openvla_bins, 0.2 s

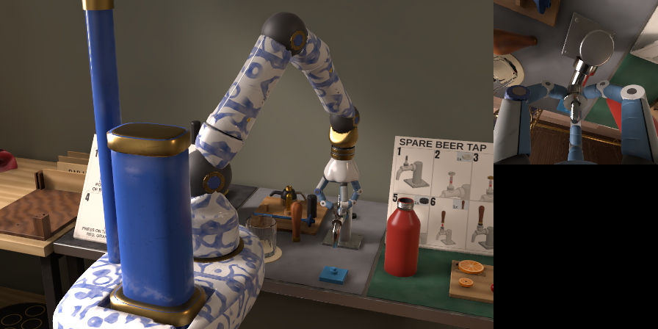R 243 121 1633, 0 94 33, 88 16 -46, 28, tips 0 -23 132, 19 10 132, -19 11 132. Base. Camera 786, -1 -94 -34

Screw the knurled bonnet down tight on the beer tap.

128 128 128 128 205 154 24 128 128 128 128 128 128 128 128 128 128 128 128
